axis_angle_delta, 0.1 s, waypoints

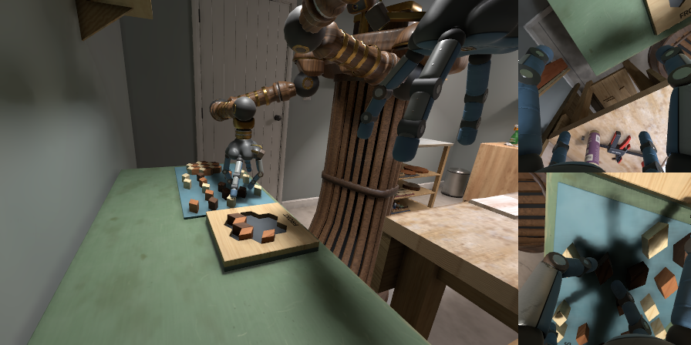R 551 -85 58, 0 0 -100, 72 -70 0, 39, tips 0 -29 179, 146 0 158, 0 29 179, -146 0 157. L 633 528 335, 0 0 -100, 0 -100 0, 195, tips 0 110 179, 110 0 179, 0 -110 179, -110 0 179. Base. Camera 1018 635 377, -58 -76 -30, -80 59 4

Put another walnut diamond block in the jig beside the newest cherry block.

right position: 0.0 0.0 -1.2; rotation: -0.01 -0.03 -1.00 0.4; gripper: 3.9; thumb: 0.0 0.0 0.0; index: -0.1 0.0 0.1; middle: 0.0 0.0 0.0; ring: 0.0 0.0 0.1
left position: 0.0 0.1 0.0
base: 0.0 0.0 0.0
